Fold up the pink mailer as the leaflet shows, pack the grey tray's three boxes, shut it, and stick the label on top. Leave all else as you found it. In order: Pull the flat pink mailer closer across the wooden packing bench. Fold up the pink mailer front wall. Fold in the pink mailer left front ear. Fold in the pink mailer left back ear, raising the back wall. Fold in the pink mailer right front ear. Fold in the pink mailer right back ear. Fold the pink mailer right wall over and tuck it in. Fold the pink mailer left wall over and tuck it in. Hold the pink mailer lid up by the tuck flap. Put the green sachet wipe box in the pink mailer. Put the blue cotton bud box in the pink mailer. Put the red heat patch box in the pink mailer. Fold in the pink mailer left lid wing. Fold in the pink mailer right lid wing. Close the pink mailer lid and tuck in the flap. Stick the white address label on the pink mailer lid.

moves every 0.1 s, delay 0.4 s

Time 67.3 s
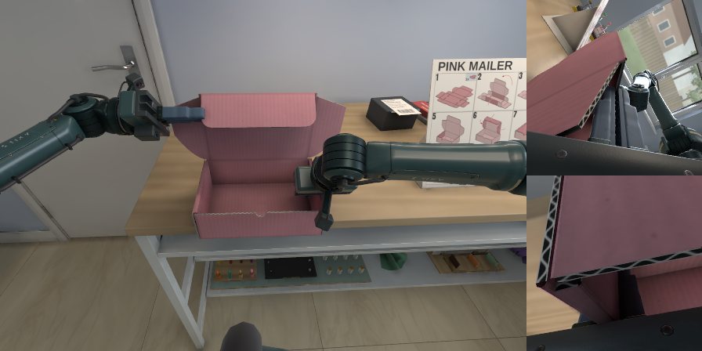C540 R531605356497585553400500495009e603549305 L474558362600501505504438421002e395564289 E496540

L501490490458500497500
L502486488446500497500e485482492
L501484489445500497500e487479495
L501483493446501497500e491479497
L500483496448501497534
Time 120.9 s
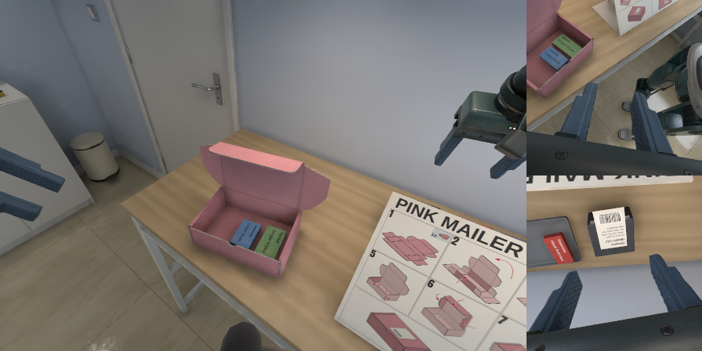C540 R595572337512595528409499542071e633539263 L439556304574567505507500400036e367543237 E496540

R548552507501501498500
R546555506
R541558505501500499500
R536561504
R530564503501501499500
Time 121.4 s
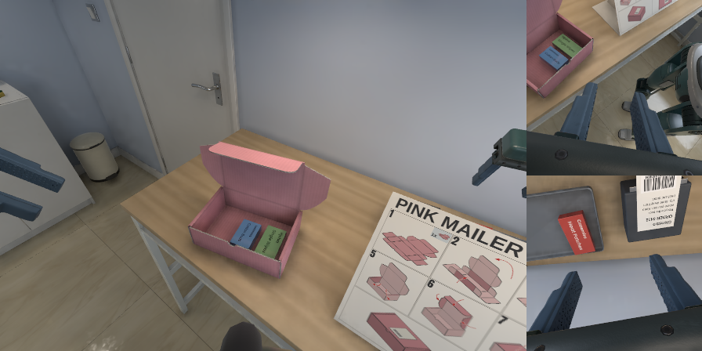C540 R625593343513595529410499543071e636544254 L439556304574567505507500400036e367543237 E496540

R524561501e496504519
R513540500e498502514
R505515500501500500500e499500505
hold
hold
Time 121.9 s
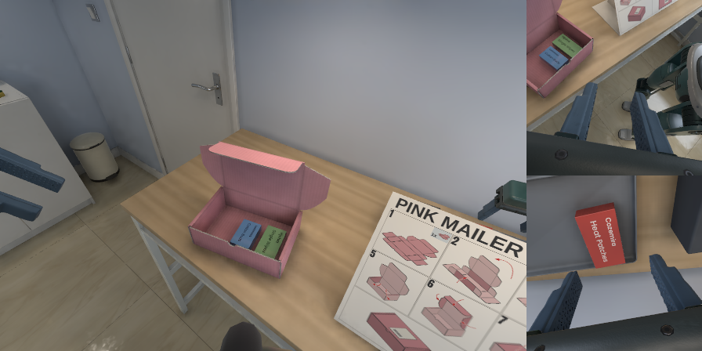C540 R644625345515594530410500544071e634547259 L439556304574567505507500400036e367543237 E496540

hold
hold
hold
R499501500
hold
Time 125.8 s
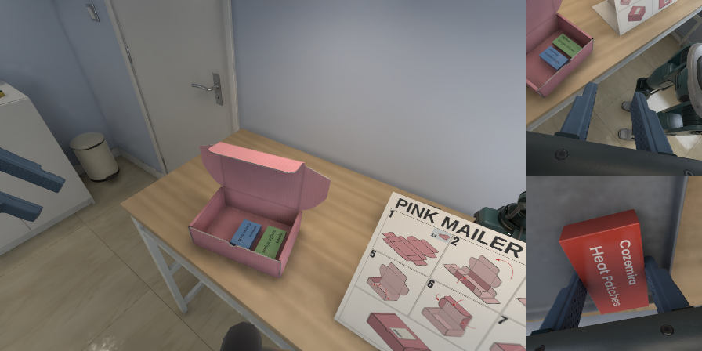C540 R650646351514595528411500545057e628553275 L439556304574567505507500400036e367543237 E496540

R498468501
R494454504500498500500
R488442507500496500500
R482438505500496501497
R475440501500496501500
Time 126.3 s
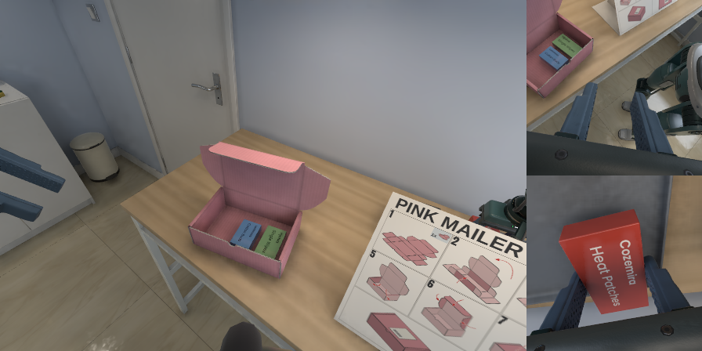C540 R649636352514595528411500545058e631549271 L439556304574567505507500400036e367543237 E496540

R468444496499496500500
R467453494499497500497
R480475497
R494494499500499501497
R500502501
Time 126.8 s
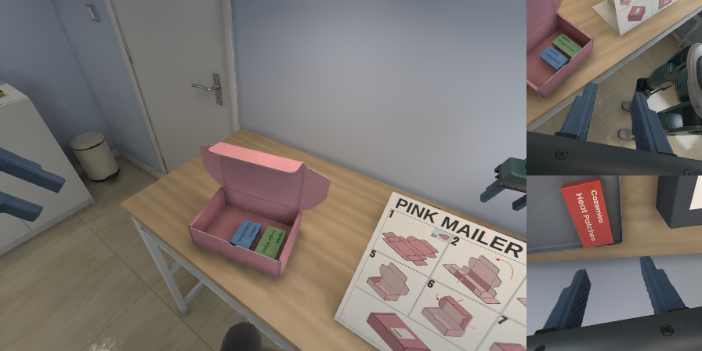C540 R638604353511595529408499539053e634543262 L439556304574567505507500400036e367543237 E496540

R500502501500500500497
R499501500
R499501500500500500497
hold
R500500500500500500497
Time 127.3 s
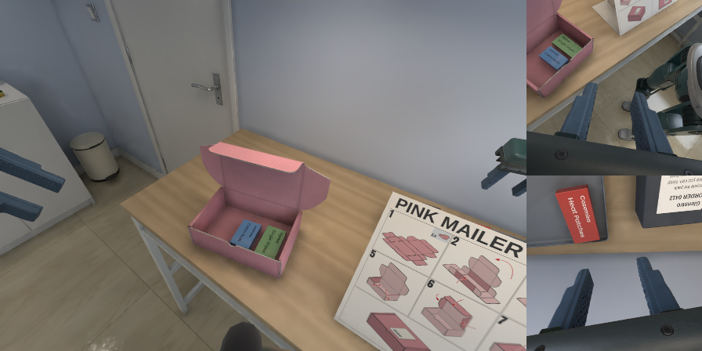C540 R633598352511595529407499537044e634543261 L439556304574567505507500400036e367543237 E496540

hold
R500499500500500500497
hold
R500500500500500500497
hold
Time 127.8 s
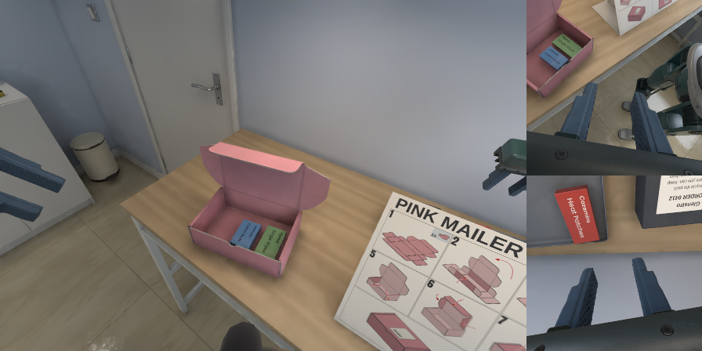C540 R633598352511595529407499537038e634543261 L439556304574567505507500400036e367543237 E496540

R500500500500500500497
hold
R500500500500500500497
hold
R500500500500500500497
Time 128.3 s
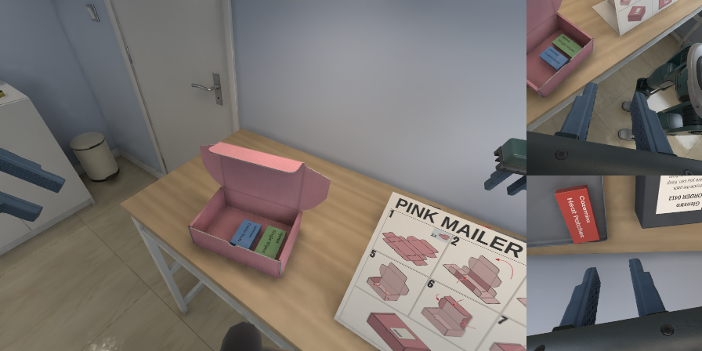C540 R633598352511595529407499537029e634543261 L439556304574567505507500400036e367543237 E496540

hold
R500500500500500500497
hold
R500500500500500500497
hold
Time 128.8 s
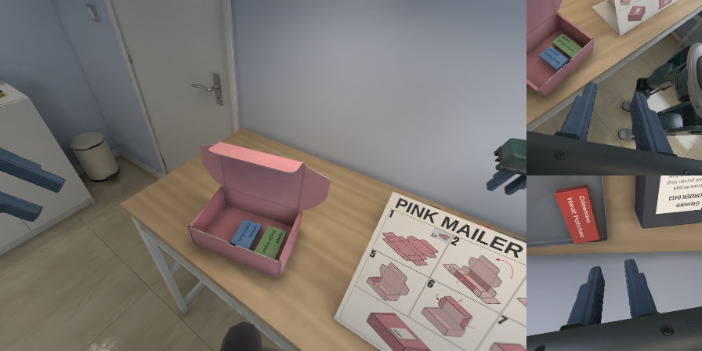C540 R633598352511595529407499537023e634543261 L439556304574567505507500400036e367543237 E496540

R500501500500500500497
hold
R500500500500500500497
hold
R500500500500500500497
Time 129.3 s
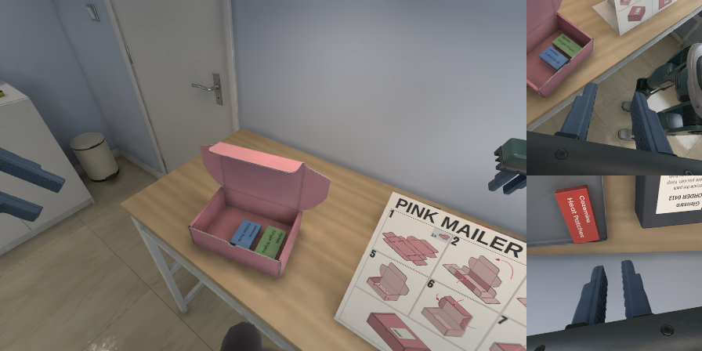C540 R633598352511595529407499537014e634543261 L439556304574567505507500400036e367543237 E496540

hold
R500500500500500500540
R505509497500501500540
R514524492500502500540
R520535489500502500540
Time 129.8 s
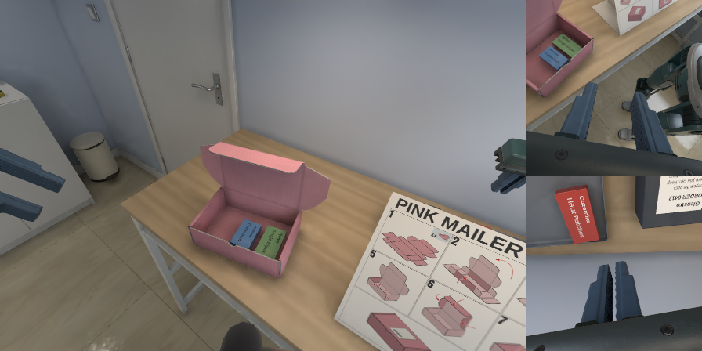C540 R633598352511595529407499537005e634543261 L439556304574567505507500400036e367543237 E496540

R520537489500502500540
R518538490500503499537
R516538491500503499500
R512539492500502500500
R508541494500502500500
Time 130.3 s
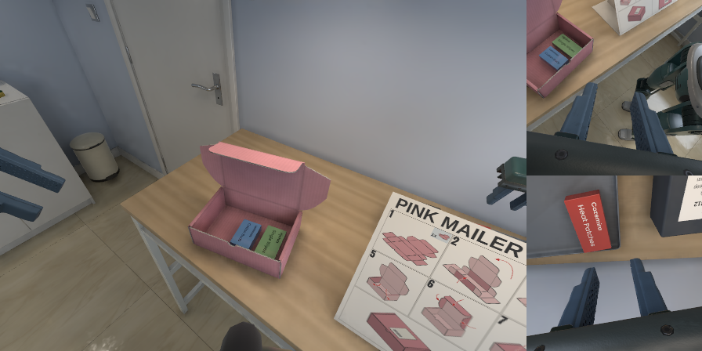C540 R640611348511595529408499540043e635545259 L439556304574567505507500400036e367543237 E496540

R504531497
R501513499500501500500
hold
hold
R501501501
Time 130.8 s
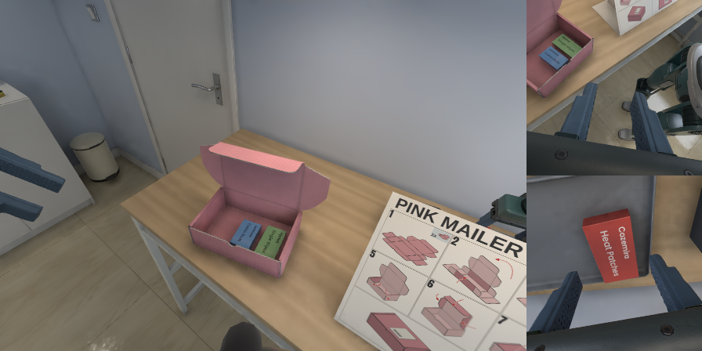C540 R646631344513595528410500544071e634548261 L439556304574567505507500400036e367543237 E496540

R504510509
R507519517
R507524518
R506525513e490509525
R505523508e491509520
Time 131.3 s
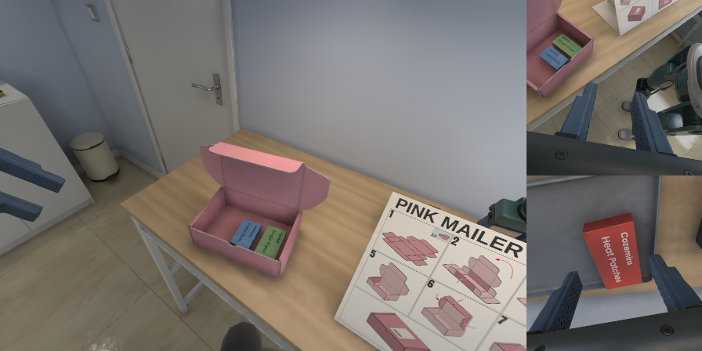C540 R646633346513595528410500544071e633548264 L439556304574567505507500400036e367543237 E496540

R503518505e493508513
R501511502
hold
hold
R500499500500500500497
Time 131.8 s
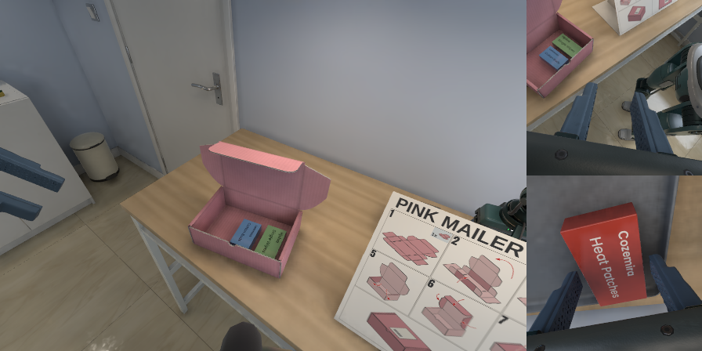C540 R649646352513595528410500544071e628553275 L439556304574567505507500400036e367543237 E496540

hold
R500500500500500500497
hold
R500500499500500500497
hold
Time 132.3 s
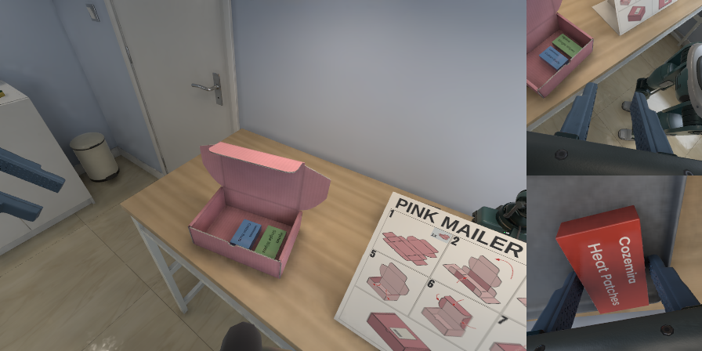C540 R650646352514595528410500544068e628553276 L439556304574567505507500400036e367543237 E496540

R500500500500500500497
hold
R500500500500500500497
R500500500
R500500500500500500497
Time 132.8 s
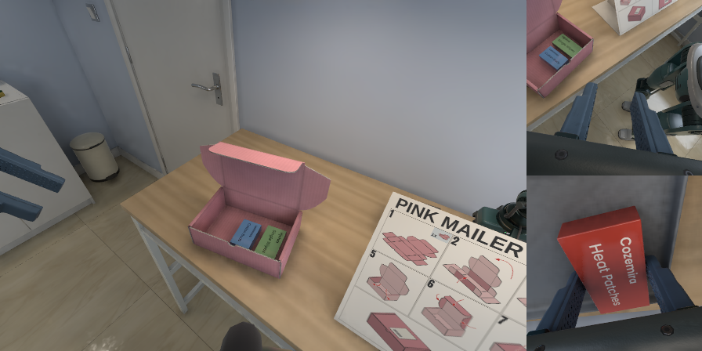C540 R650646352514595528410500544059e628553275 L439556304574567505507500400036e367543237 E496540

hold
R500500500500500500497
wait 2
R500495500
R500489500
R500483500
R500478500
R499469501
R497461503
R492450505500498500500
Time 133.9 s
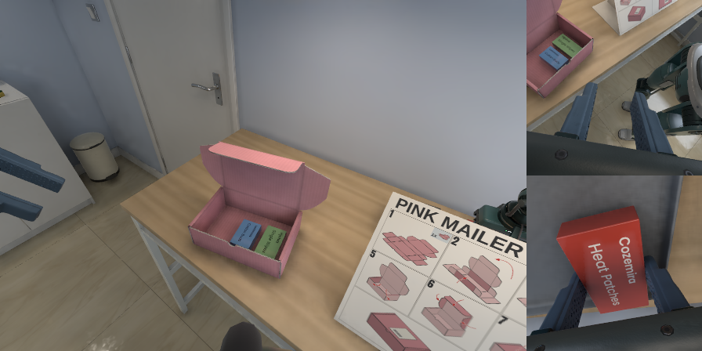C540 R649643352514595528410500544057e629552274 L439556304574567505507500400036e367543237 E496540

R486442506500497500500
R477441504500496501500
R469444499500496501500
R463448494500496500500
R459451492500496500500
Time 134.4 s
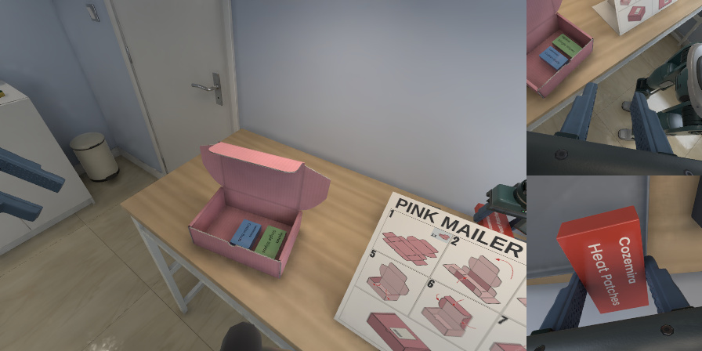C540 R647622354513595528409500542057e632546267 L439556304574567505507500400036e367543237 E496540

R456453490500496501500
R454455489499496501500
R452458487499496501500e498491503
R450461487500495501500e498490505
R447465485500495501500e496489510
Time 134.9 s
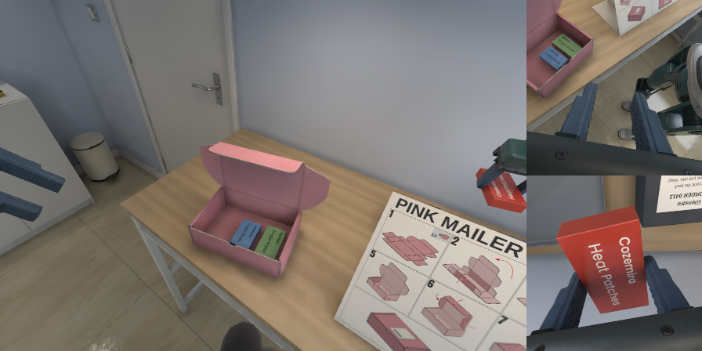C540 R628593352510595530407499536057e634542261 L439556304574567505507500400036e367543237 E496540

R443471483499496501500e495488513
R440478482499496501500
R439485481500496501500
R438491480500496501500
R437496480499495501500
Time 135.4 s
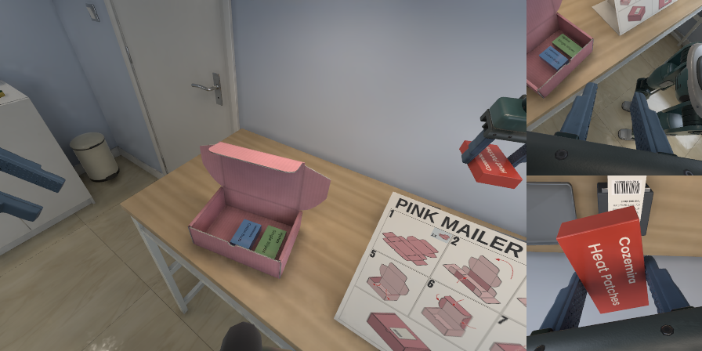C540 R602572344507595530404498528057e633537265 L439556304574567505507500400036e367543237 E496540

R436500480499495501500e482481529
R436502481499496501500e477480533
R435504483500496501500e471480537
R435507486500495502500e463481539
R435509490499495502500e458484540
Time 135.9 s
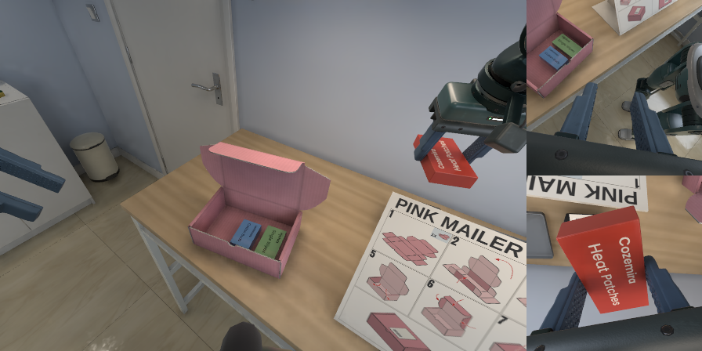C540 R569565334504595531402498521057e626529277 L439556304574567505507500400036e367543237 E496540

R434510492499496501500e451486541
R435512495500496501500e446488537
R435513497500496501500e444492533
R435514498499496502500e441498529
R439513498499496502500e444500522
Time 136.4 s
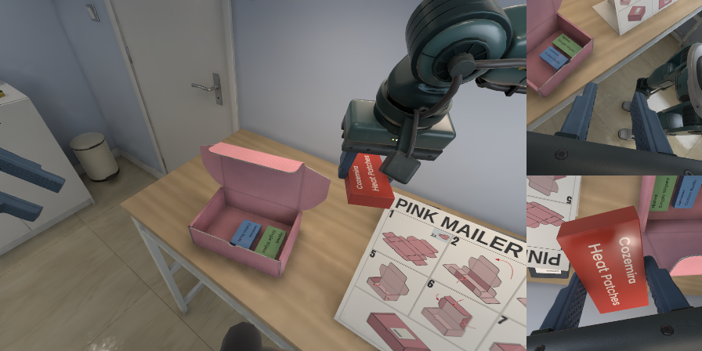C540 R535568326501595531401497514057e605519298 L439556304574567505507500400036e367543237 E496540

R462509499500497501500
R486503500
hold
hold
hold
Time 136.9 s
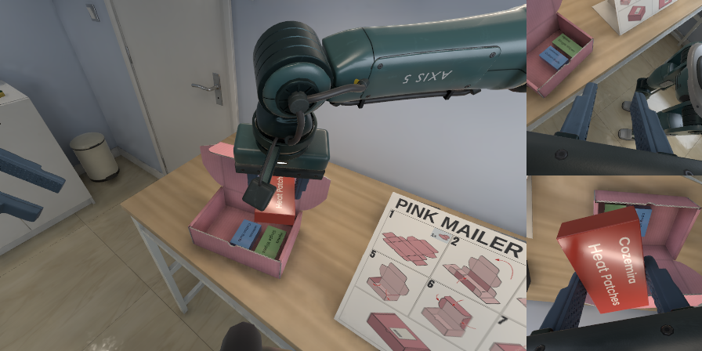C540 R503575324498595531400496507057e578517311 L439556304574567505507500400036e368543237 E496540

hold
hold
R500500501
hold
hold
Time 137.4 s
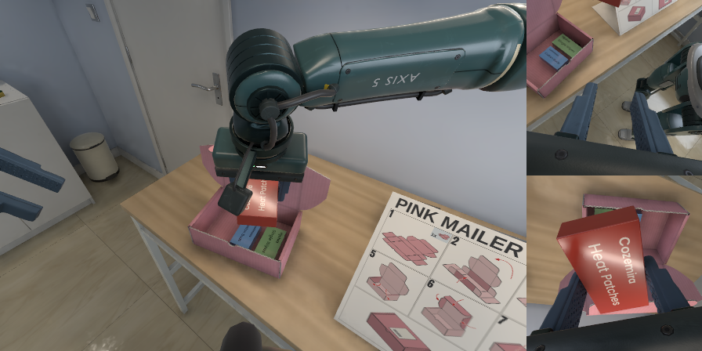C540 R501575325498595531400496506057e577517311 L439556304574567505507500400036e367543237 E496540

hold
hold
B500502498
B500506494
B501511489
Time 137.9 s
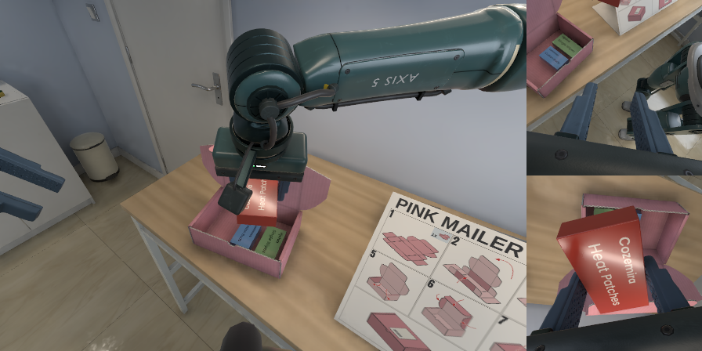C540 R501575325498595531400496506057e577517311 L439556304574567505507500400036e367543237 E496540

B501516484
R499500500 B501520479
B501524476
B501527473
B502530470
B502532467
